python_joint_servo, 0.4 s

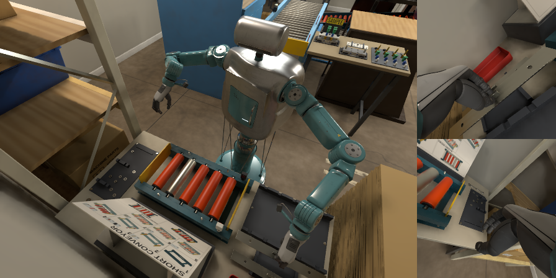R joints 72 57 -53 127 55 -93 58, 479 -243 235, -1 -1 -100, 100 -1 -1, 34, tips 15 23 124, 21 71 125, 4 72 125. L joints 49 76 -51 78 63 -45 30, 519 587 90, 1 1 -100, -93 -37 -1, 1, tips 15 -37 124, 21 -53 125, 4 -54 125. Torso joints 307. Base. Camera 831 527 941, -43 -49 -76, -76 65 1
right.servo_j([1.250, 0.994, -0.921, 2.209, 0.960, -1.618, 1.015])
right.gripper.move(0.034)
right.move_thumb(0.015, 0.023, 0.124)
right.move_index(0.021, 0.071, 0.125)
right.move_middle(0.004, 0.072, 0.125)
left.servo_j([0.852, 1.321, -0.892, 1.357, 1.106, -0.790, 0.515])
left.gripper.move(0.001)
left.move_thumb(0.015, -0.037, 0.124)
left.move_index(0.021, -0.053, 0.125)
left.move_middle(0.004, -0.054, 0.125)
torso.move(0.307)
base.move(0.000, 0.000, 0.000)

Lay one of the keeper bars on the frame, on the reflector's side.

right.servo_j([1.249, 0.994, -0.921, 2.208, 0.961, -1.617, 1.014])
right.move_thumb(0.015, 0.022, 0.124)
right.move_middle(0.004, 0.071, 0.125)
left.servo_j([1.025, 1.286, -0.816, 1.517, 1.035, -1.107, 0.602])
left.gripper.move(0.000)
left.move_thumb(0.017, -0.053, 0.118)
left.move_index(0.020, -0.043, 0.121)
left.move_middle(0.005, -0.048, 0.122)
